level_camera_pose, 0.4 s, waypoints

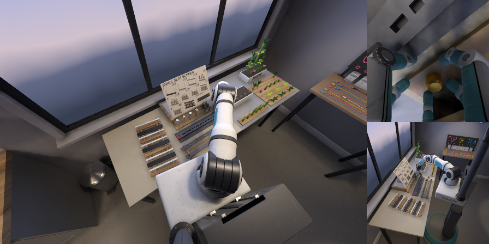R 253 984 796, -2 99 13, -48 -12 87, 64, tips 0 -40 146, 38 -12 147, 23 32 147, -23 33 147, -38 -12 146. Base. Camera 1015, 0 83 55, 100 0 0
R563746449498599513452488587064t500500500i500500500m500500500r500500500l500500500 B500500500

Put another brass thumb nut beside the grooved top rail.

R563746449498599513452488587052t500506500i492502500m496494500r504493500l506502500
